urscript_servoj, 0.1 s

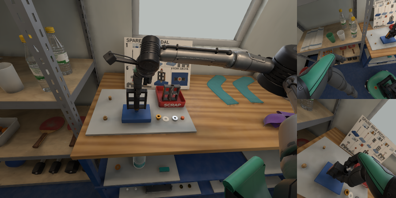R joints 113 61 -99 120 62 -82 84, 517 -213 990, 2 4 -100, 93 -37 0, 17, tips 15 28 125, 23 63 126, 6 58 125, -10 43 56, -22 42 51. L joints 93 71 -34 96 103 -115 32, 401 346 1209, -31 -29 -91, -95 13 29, 96, tips 15 12 123, 21 -106 124, 4 -106 125, -13 -107 122, -28 -104 102. Torso joints 226. Base. Head -28 32. Camera 143 -42 1287, 67 -40 -63, -47 -88 7
servoj([1.9801, 1.0599, -1.7315, 2.0981, 1.0776, -1.4340, 1.4654]) # right
rq_move(210) # right
set_thumb([0.015, 0.028, 0.125]) # right
set_index([0.023, 0.063, 0.126]) # right
set_middle([0.006, 0.058, 0.125]) # right
set_ring([-0.010, 0.043, 0.056]) # right
set_little([-0.022, 0.042, 0.051]) # right
servoj([1.6184, 1.2384, -0.5909, 1.6703, 1.7923, -2.0124, 0.5629]) # left
rq_move(0) # left
set_thumb([0.015, 0.012, 0.123]) # left
set_index([0.021, -0.106, 0.124]) # left
set_middle([0.004, -0.106, 0.125]) # left
set_ring([-0.013, -0.107, 0.122]) # left
set_little([-0.028, -0.104, 0.102]) # left
set_torso([0.226])
set_base([0.000, 0.000, 0.0000])
set_head([-0.4901, 0.5514])

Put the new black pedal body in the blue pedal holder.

servoj([1.9804, 1.0552, -1.7298, 2.0958, 1.0781, -1.4430, 1.4753]) # right
rq_move(204) # right
set_thumb([0.015, 0.027, 0.125]) # right
set_index([0.023, 0.065, 0.126]) # right
set_middle([0.006, 0.060, 0.125]) # right
set_little([-0.021, 0.042, 0.051]) # right
set_base([0.000, 0.000, 0.0003])
